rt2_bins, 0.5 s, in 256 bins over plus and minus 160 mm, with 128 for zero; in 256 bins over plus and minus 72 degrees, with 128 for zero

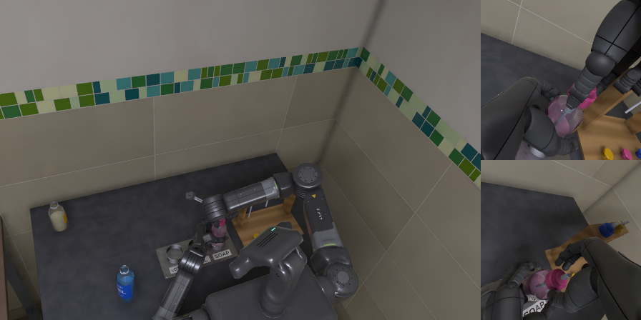R 449 -81 159, -1 0 -100, 64 -77 0, 42, tips 14 18 125, 23 75 126, 6 75 125, -10 40 66, -21 39 59. L 450 -82 89, 16 -89 -44, -98 -18 0, 65, tips 15 -6 124, 24 -86 126, 7 -86 125, -10 -41 61, -22 -40 56. Base. Camera -320 355 1382, 60 -36 -71, -39 -91 13

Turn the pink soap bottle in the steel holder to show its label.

0 128 128 128 128 128 128 175 128 130 128 128 119 128 128 120 128 128 128 128 128 128 128 128 128 128 128 128 128 43 128 134 128 128 122 128 127 121 128 128 127 131 128 128 130 128 128 128
